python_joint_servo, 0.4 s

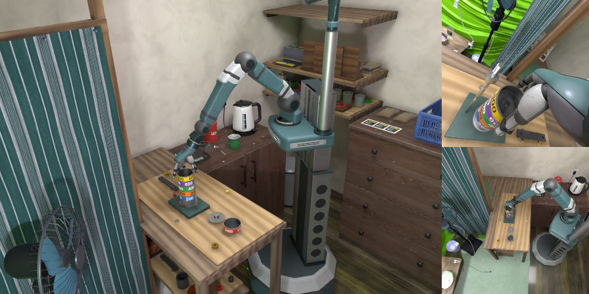R joints -16 39 106 -2 5, 622 180 199, -1 5 -100, 98 21 0, 67, tips 15 -9 124, 15 102 125, 6 43 67. Torso joints 792. Base. Camera 659 1692 1116, -13 -88 -46, -98 17 -5
arm.servo_j([-0.279, 0.677, 1.857, -0.041, 0.088])
arm.gripper.move(0.067)
arm.move_thumb(0.015, -0.009, 0.124)
arm.move_index(0.015, 0.102, 0.125)
arm.move_middle(0.006, 0.043, 0.067)
torso.move(0.792)
base.move(0.000, 0.000, 0.000)

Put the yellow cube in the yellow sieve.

arm.servo_j([-0.279, 0.673, 1.857, -0.037, 0.088])
arm.move_thumb(0.015, -0.008, 0.125)
arm.move_middle(0.006, 0.043, 0.073)
